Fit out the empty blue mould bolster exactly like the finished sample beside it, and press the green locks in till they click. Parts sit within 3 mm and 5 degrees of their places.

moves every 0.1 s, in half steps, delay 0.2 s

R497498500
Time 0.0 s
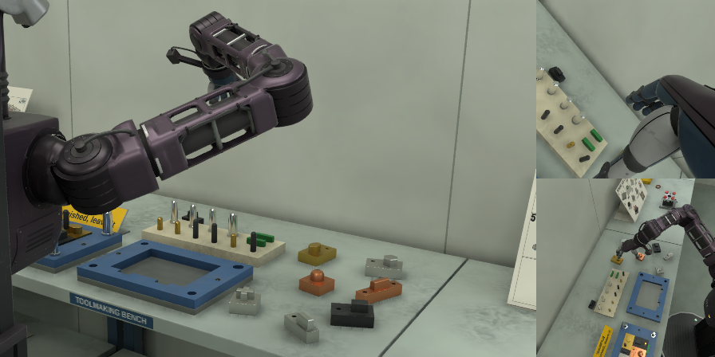C514 R479559604500600500530500595081t513490603i518589604m503589605r489590602l476588586e505533525

hold
Ri501500500r500491501l500498501
R497500498m501500500r500464495l502480506
Ri502500500m502500500r502447473l505455497
Rr502458456l506449473
Rl503469461
Rl502491469
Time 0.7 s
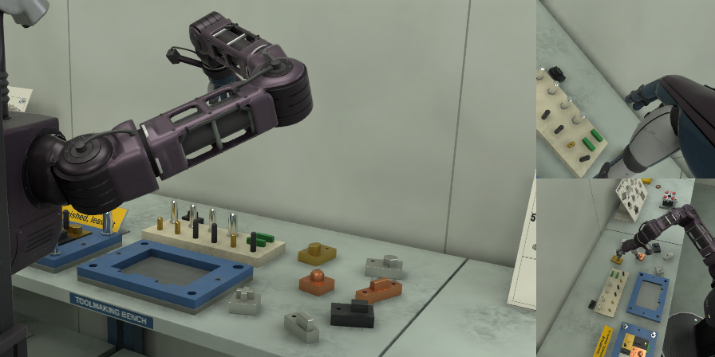C514 R478559604500600500530500595081t513490603i519589604m504589605r489552595l478564591e505533525

Rl500500489
Rr500500496l501500496
Rr500501497 B501496503
B504486510
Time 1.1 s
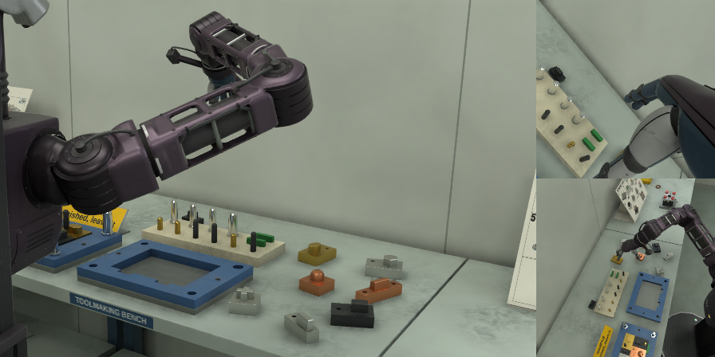C514 R478559604500600500530500595081t513489603i520589604m505589605r491533559l482532552e505533525

Rr500500499 B508472519
B511460527
B514452533
R504502501 B515449536
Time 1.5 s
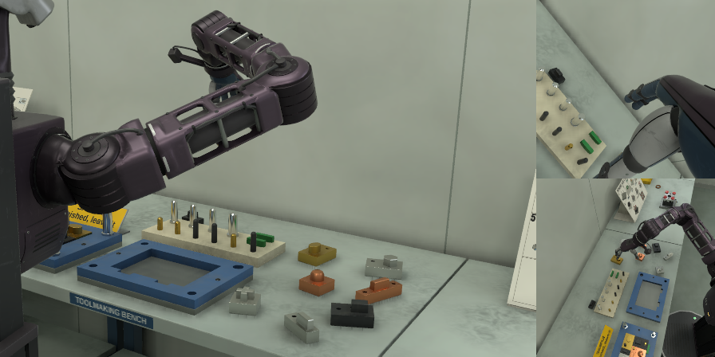C514 R480558606500600500527500596081t513489603i520589604m505589605r491534556l482533551e510533528

B514450535
B512456531
B510466524
B506479515
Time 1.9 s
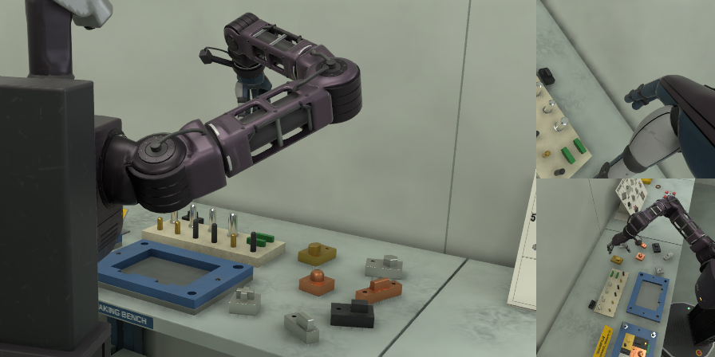C514 R492559614499600500518501598081t513489603i520589604m505589605r491534556l482532551e528533539

hold
hold
hold
hold
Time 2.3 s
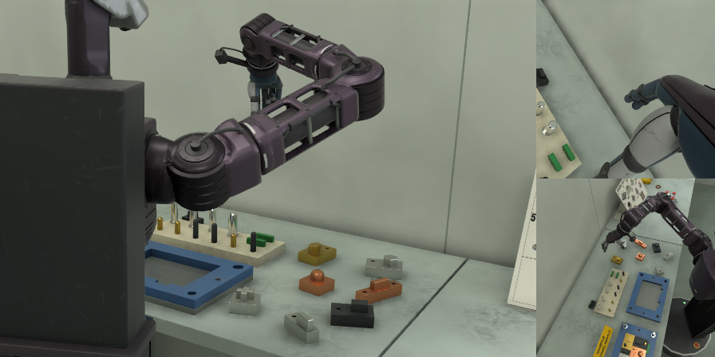C514 R496559619499600499513501599081t513489603i520589604m505589605r491534556l482532551e536532546

hold
hold
R497504500497496500500
R499514498493490498500
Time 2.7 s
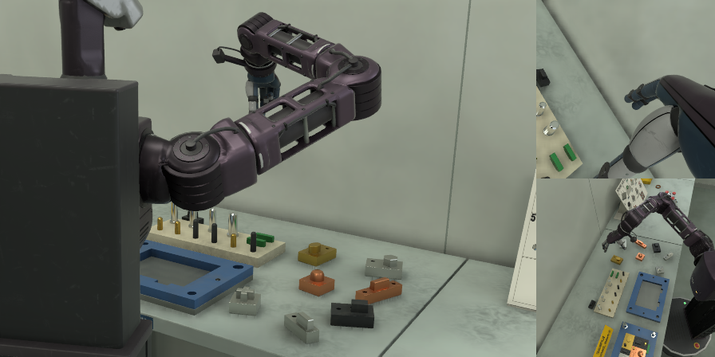C514 R496559618500600500513500599081t513489603i520589604m505589605r491534556l482532551e536533546

R506528498489484499500
R514544498483476499500e507512496
R519556497479468500500e509516498
R521564497480462502500e511526498
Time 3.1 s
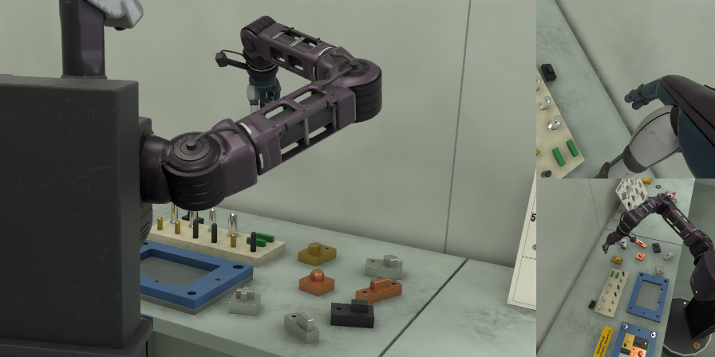C514 R497562618500600495506505600081t513489603i520589604m505589605r491534556l482532551e537534546

R526574496481456506500e513530497
R530578495484454509500e513530494
R533582495489452512500e513532494
R536584495496452514500e513534494
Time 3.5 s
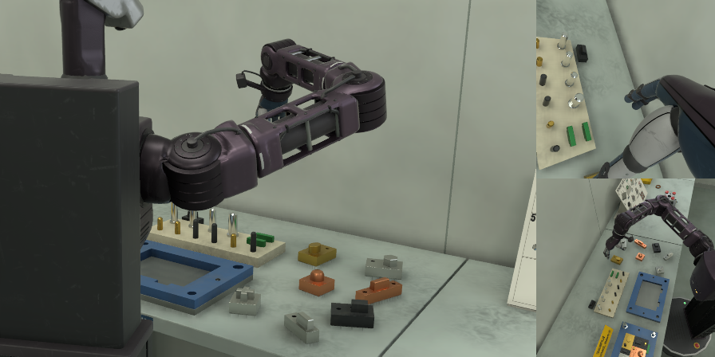C514 R502576617502598480479520596081t513489603i520589604m505589605r491534556l482532551e539539546

R541582496502456514500e515538490
R547582496508460512500e514534488
R550580496514466509500e512532489
R551574495518472508500e512530487
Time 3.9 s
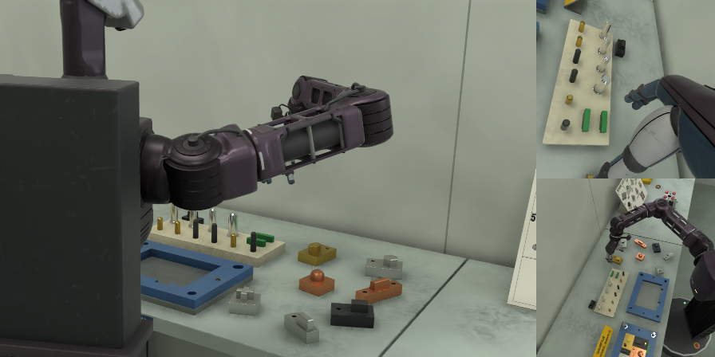C514 R510593616500597477446520582081t513489603i520589604m505589605r491534556l482532551e541546545

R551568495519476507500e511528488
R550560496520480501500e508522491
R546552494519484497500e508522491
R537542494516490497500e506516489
